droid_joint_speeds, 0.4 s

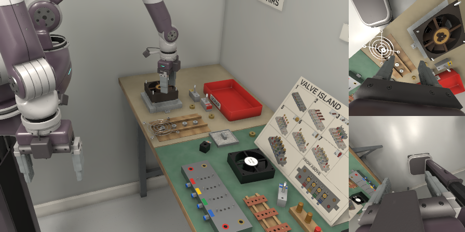R joints 45 -8 37 129 1 22 41, 218 -343 299, 0 0 -100, -100 -6 0, 94. L joints 21 43 34 77 2 26 -48, 455 340 146, 1 -1 -100, 42 91 0, 64. Torso joints 918. Base. Camera 455 -880 799, 2 84 -55, 100 -1 2

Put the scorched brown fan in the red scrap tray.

[0.00, 0.00, 0.00, 0.00, 0.00, 0.00, 0.00, 0.00, 0.52, 0.15, -0.11, -0.19, -0.02, 0.14, -0.53, 0.32, 0.000, 0.000, 0.000, 0.000]
